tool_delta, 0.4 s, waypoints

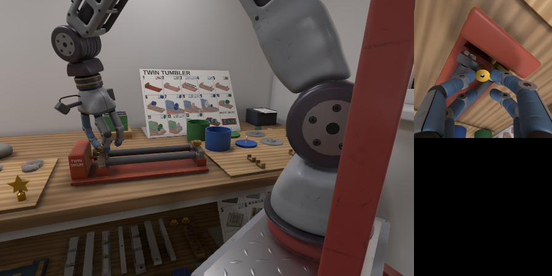R -261 207 631, 12 98 16, -81 1 59, 22, tips 18 -19 147, 18 19 147, -18 19 146, -18 -18 147. Base. Camera 290, 1 28 96, 100 -3 0

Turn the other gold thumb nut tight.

R500497500504500519481t500516493i500477490m500479491r500521490
